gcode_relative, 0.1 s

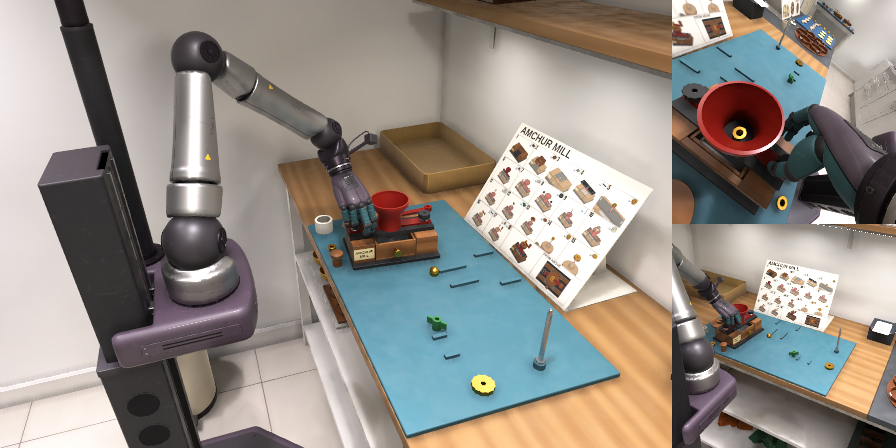R 448 149 109, 14 1 -99, 9 -100 0, 41, tips 17 14 125, 24 70 126, 6 70 125, -10 41 66, -21 40 59. Base. Camera 113 -862 748, 22 83 -51, 96 -28 -5

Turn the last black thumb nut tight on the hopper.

G91 G1 X-4.7 Y-3.4 Z0.0 A0.0 B0.0 C0.0 S29.1
M100 (thumb) -0.3 2.1 0.2
